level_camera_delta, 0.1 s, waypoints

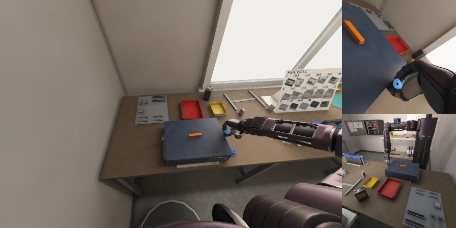R 307 551 361, 0 100 0, -30 0 95, 18, tips 12 24 104, 20 55 105, 6 54 105, -9 36 47, -18 35 43. Base. Head -12 48. Camera 655, 0 74 67, 100 0 0

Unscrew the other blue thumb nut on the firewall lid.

R500500499499515500499t500499500i500501500m500501500r500500500l501499501 B500499500 E501503
